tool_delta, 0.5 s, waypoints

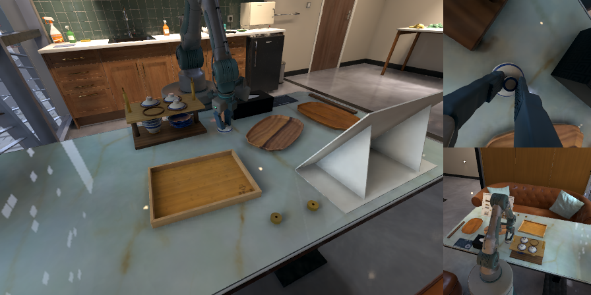R 9 417 803, 0 96 29, 72 -20 66, 24. Base. Camera 1187, -2 56 83, 100 3 0

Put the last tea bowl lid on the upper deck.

R495500418500500500476 B500500500
